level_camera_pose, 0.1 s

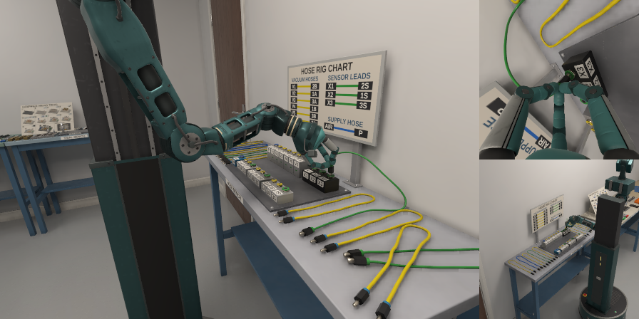R 262 247 719, 63 75 20, -63 35 70, 2, tips 0 -9 151, 8 5 150, -8 5 152. Base. Camera 1230, -2 30 95, 100 6 0
R565562430563575520437535570002t500500500i500500500m500500500 B500500500

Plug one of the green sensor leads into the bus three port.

R565564430563575520437534570000t500503498i499499499m506496496
